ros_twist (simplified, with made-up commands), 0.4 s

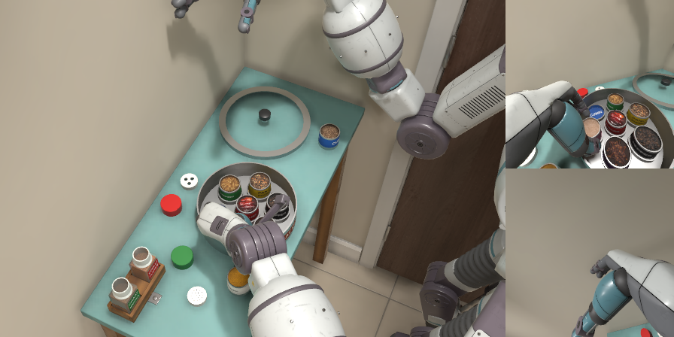R 655 -45 468, 18 98 -9, 98 -19 -12, 119, tips 21 -14 152, 30 130 154, 6 130 155. L 553 136 58, -4 -43 -90, -100 10 0, 35, tips 22 -20 153, 21 -95 155, 9 -56 86. Camera 261 769 1248, 21 -54 -81, -93 -36 0

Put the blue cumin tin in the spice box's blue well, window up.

right_twist: {linear: {x: 0.000, y: 0.000, z: 0.000}, angular: {x: 0.00, y: 0.00, z: 0.00}}
right_gripper: {position: 0.119}
right_thumb: {thumb_x: 0.000, thumb_y: 0.000, thumb_z: 0.000}
right_index: {index_x: 0.000, index_y: 0.000, index_z: 0.000}
right_middle: {middle_x: 0.000, middle_y: 0.000, middle_z: 0.000}
left_twist: {linear: {x: -0.031, y: -0.135, z: 0.076}, angular: {x: 0.00, y: -0.01, z: -0.51}}
left_gripper: {position: 0.034}
left_thumb: {thumb_x: 0.000, thumb_y: 0.000, thumb_z: 0.000}
left_index: {index_x: 0.000, index_y: 0.000, index_z: 0.000}
left_middle: {middle_x: 0.000, middle_y: 0.002, middle_z: 0.008}
